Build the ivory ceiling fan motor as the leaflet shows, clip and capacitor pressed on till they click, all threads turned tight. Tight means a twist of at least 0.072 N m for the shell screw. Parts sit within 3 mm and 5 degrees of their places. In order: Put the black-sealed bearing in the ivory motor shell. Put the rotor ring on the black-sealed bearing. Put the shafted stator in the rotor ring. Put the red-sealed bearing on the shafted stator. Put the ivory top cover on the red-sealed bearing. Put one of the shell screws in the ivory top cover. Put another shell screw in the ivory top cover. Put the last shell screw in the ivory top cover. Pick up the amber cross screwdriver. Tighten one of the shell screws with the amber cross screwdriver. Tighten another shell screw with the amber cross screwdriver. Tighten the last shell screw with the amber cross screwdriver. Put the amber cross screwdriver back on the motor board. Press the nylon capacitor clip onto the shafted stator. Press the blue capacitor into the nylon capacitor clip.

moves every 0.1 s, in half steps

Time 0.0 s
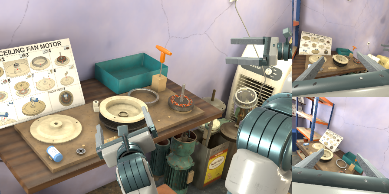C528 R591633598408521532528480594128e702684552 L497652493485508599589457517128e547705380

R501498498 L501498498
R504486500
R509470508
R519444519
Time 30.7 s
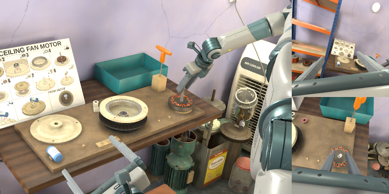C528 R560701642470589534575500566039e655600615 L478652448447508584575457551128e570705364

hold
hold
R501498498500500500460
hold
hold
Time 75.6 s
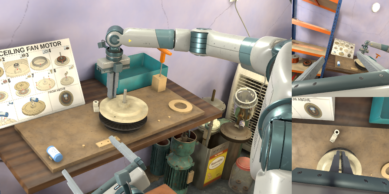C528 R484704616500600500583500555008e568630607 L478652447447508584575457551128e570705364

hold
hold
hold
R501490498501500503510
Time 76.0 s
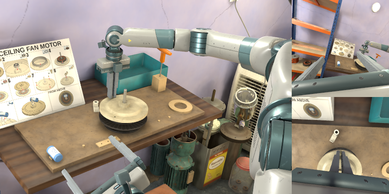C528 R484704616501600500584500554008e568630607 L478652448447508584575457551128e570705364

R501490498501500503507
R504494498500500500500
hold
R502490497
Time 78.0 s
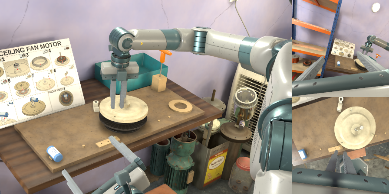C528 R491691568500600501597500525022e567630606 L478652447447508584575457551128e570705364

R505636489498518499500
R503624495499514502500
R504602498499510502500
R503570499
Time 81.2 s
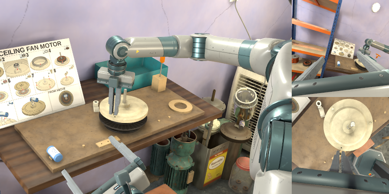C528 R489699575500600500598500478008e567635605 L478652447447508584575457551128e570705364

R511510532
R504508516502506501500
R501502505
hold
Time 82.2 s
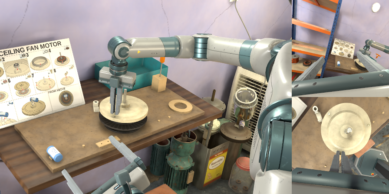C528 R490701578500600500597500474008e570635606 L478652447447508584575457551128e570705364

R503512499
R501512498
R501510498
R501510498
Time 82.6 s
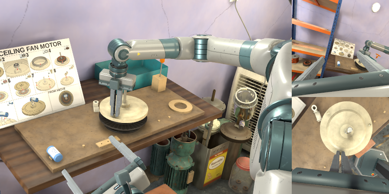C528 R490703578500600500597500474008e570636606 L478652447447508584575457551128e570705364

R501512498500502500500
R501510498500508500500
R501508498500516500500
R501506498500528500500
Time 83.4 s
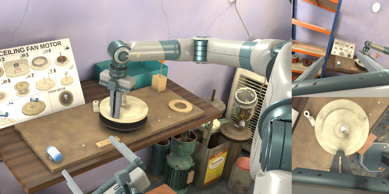C528 R490704578500600500590500455008e570638606 L478652447447508584575457551128e570705364

hold
hold
hold
R501492498499500502510
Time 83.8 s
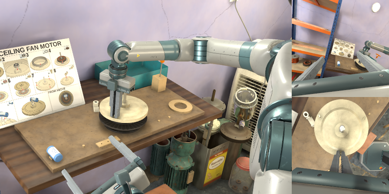C528 R490704578500600500589500454008e570638606 L478652447447508584575457551128e570705364

R501492498499500502507
hold
R504498498
R504496500
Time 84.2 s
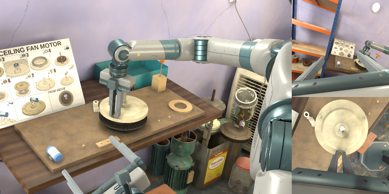C528 R489703578500600500589500454015e570637606 L479652447447508584575457551128e570705364

R509480501
R516458505500498500535
R536438515500490500500
R560428525500480500500
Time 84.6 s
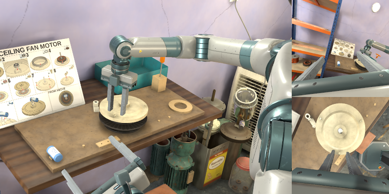C528 R492698579500600500590500456050e572635608 L478652447447508584575457551128e570705364

R584422535501470498500
R597418545501466498500
R600418556500464500500
R596420570498464499500
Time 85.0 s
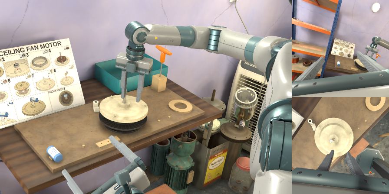C528 R505686585499600500596501472050e585628615 L479652447447508584575457551128e570705364

R588428586498462499500
R577436601499460497500
R564446614501460498500e578456522
R554456624501462498500e570460516
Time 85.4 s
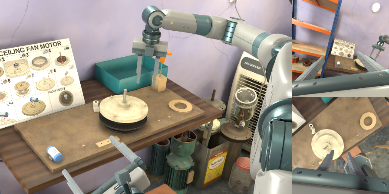C528 R518675601500600500600500493050e600620620 L479652447447508584575457551128e570705364

R546462629500464500500
R542464631500464500500
R541466633500464500500
R541466633502464501500
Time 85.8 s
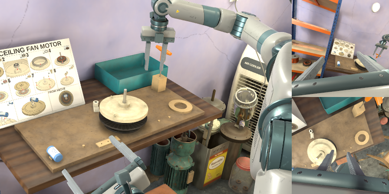C528 R525670619500600499599500511050e609615622 L479652447447508584575457551128e570705364

R540466634502464501500
R540464634503466499500
R540464632503466499500
R540466632503464499500
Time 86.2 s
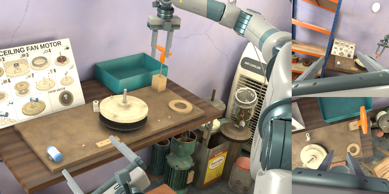C528 R532664644500600499594500533050e612613622 L479652448447508584575457551128e570705364

R540468632502464501500
R537472632502464501500
R529488630502464501500
R520508622503466499500
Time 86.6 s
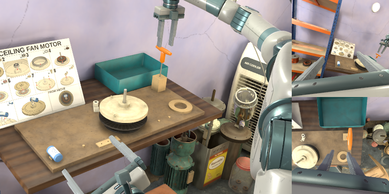C528 R538660666499600498586501551050e608610622 L479652448447508584575457551128e570705364

R511526598503472499500
R505534569505480499500
R502526539505488499500
hold
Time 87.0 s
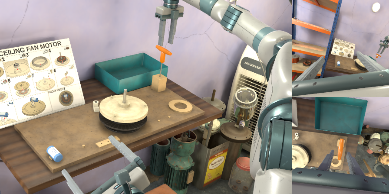C528 R539665680500600499578501562050e599610621 L478652448447508584575457551128e570705364

R500502504
hold
hold
hold
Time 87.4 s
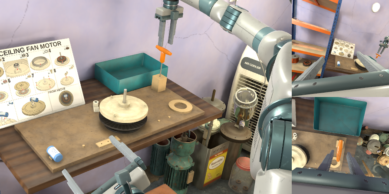C528 R539666680500600500578500563050e598610621 L479652447447508584575457551128e570705364

hold
R499518495
R495540492
R495570492
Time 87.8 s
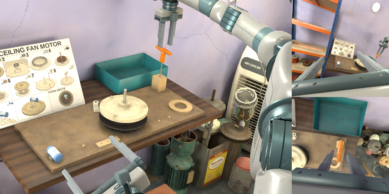C528 R538668680500600500578500563050e598611621 L479652447447508584575457551128e570705364

R496592495
R499604497
R501606498
R502594497
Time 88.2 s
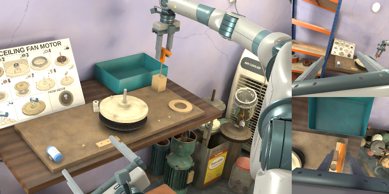C528 R538684680501600500578500563050e598618620 L478652448447508584575457551128e570705364

R502578497
R502562497
R502550497
R501532498
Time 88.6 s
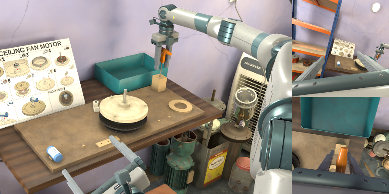C528 R538696680500600500578500563050e597623619 L479652448447508584575457551128e570705363

R501516498500500500460
hold
R502498497
hold
R502494497
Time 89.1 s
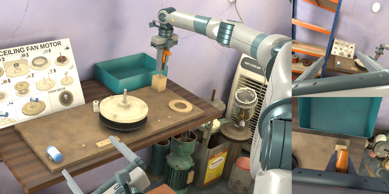C528 R538699680500600500578500563023e596624619 L479652447447508584575457551128e570705364

R502474497
R502450497
R502422497
R502408497
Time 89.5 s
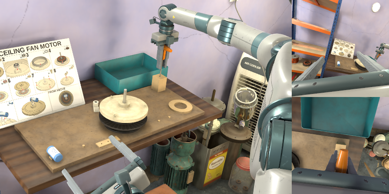C528 R538693680501600500578500563023e598621619 L478652448447508584575457551128e570705364

R502410497
R502420497500494500500
R502428497500458500500
R500428493500416500500
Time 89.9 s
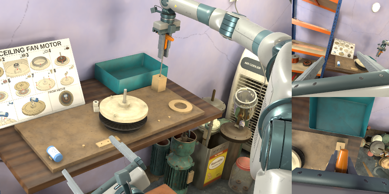C528 R538680680500600500574500567023e599616620 L479652448447508584575457551128e570705364

R495422474499382502500
R490420447500368500500
R484442415500364500500
R479466392500362500500
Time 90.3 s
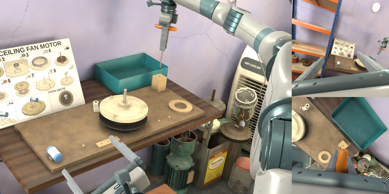C528 R537669676500600501525499597023e603612621 L478652448447508584575457551128e570705364

R475490375498362499500
R472500368497360501500e533502504
R471502366496362500500e522500502
R470502365497360498500e509498501
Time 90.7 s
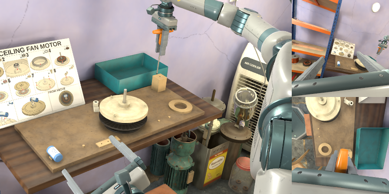C528 R532667654500600501441499581023e610612622 L478652448447508584575457551128e570705364

R470502365498362499500
R470502365498362499500
R471502366498362499500
R473504364497360498500
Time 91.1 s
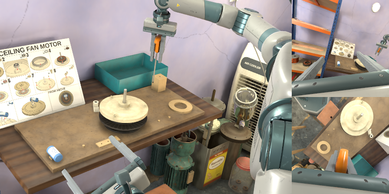C528 R526668633500600501401500517023e610612622 L478652447447508584575457551128e570705364

R473504364497360498500
R470502367498362499500
R473502378498362499500
R477500395498362499500
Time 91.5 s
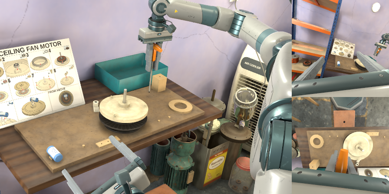C528 R522669612500600501418500442023e605614621 L478652448447508584575457551128e570705364

R484500422498362499500
R492498448498368499500e480498498
R496498472500404500500
R499498486499446502500
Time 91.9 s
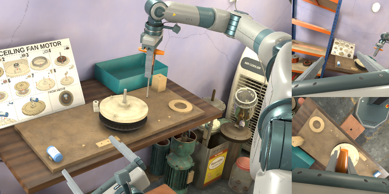C528 R519669603500600500471500404023e601614621 L478652447447508584575457551128e570705364

hold
hold
hold
hold
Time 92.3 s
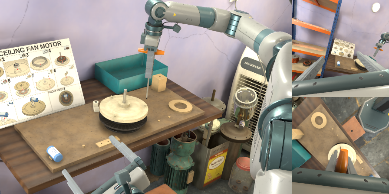C528 R519669602500600500486500401023e601614621 L479652448447508584575457551128e570705364

R501504498500536500500
R500510500500570500500
R500516500500598500500
R500518500500608500500
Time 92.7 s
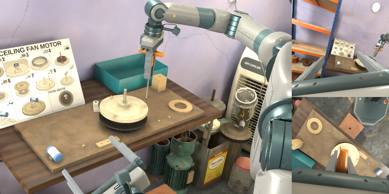C528 R519671602500600500458500409023e601615621 L479652447447508584575457551128e570705364

R502518501500610500500
R502520501500606500500
R503520499500576500500
R501522498500544500500
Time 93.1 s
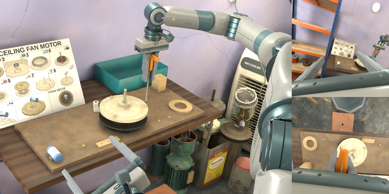C528 R519675602500600500415500447023e602617621 L478652447447508584575457551128e570705364

R502522497
R502522497500512500500
R502514497500546500500
R504508498500590500500
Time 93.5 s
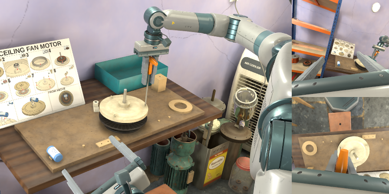C528 R519678602500600500409500459023e602618620 L479652447447508584575457551128e570705364

R504504498500626500500e500502500
R504504498500642500500
R504504498500648500500
R504504498500648500500
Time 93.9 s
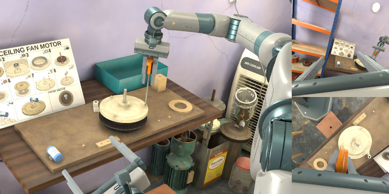C528 R519678602500600500405500530023e602619620 L479652447447508584575457551128e570705364

R503504495500650500500
R503504495500650500500
R503504495500650500500
R503504495499648502500e498502499
